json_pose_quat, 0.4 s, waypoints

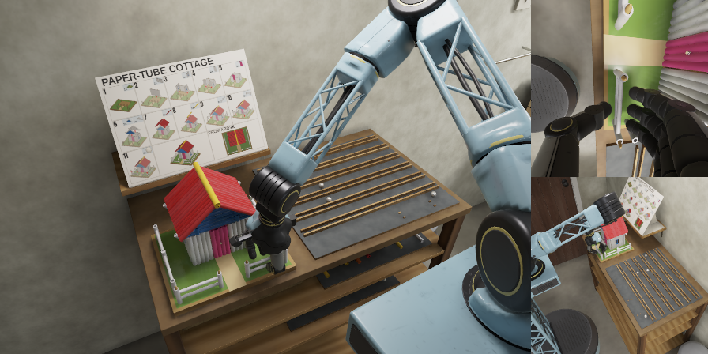R 534 191 72, 21 -1 -98, 97 -7 21, 24, tips 0 -25 176, 30 23 178, 0 23 178, -30 23 178. Base. Camera -77 489 870, 70 -35 -62, -47 -88 -3
{"arm": {"position": [0.534, 0.191, 0.072], "rotation": [0.077, 0.727, 0.678, 0.074], "gripper": 0.024, "thumb": [0.000, -0.025, 0.176], "index": [0.030, 0.023, 0.178], "middle": [0.000, 0.023, 0.178], "ring": [-0.030, 0.023, 0.178]}, "base": [0.000, 0.000, 0.000]}

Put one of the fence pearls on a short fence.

{"arm": {"position": [0.530, 0.163, 0.109], "rotation": [0.072, 0.668, 0.738, 0.066], "gripper": 0.025}}
